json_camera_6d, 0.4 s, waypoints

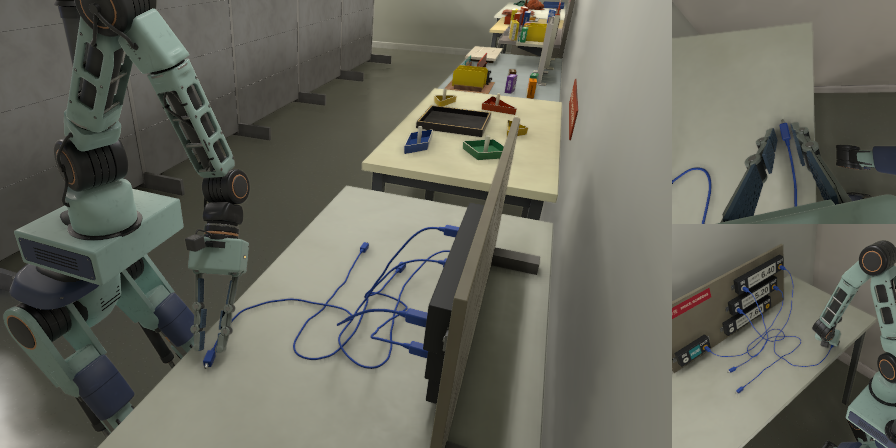R -226 208 920, -7 99 -13, -100 -6 6, 28. Base. Camera 666, 2 -88 -48
{"arm": {"position": [-0.226, 0.208, 0.920], "rotation": [-0.055, -0.134, -0.989, -0.996, -0.062, 0.064], "gripper": 0.028}, "base": [0.000, 0.000, 0.000]}

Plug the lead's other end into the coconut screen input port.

{"arm": {"position": [-0.226, 0.218, 0.921], "rotation": [-0.056, -0.134, -0.989, -0.996, -0.059, 0.064], "gripper": 0.028}, "base": [0.000, 0.000, 0.000]}
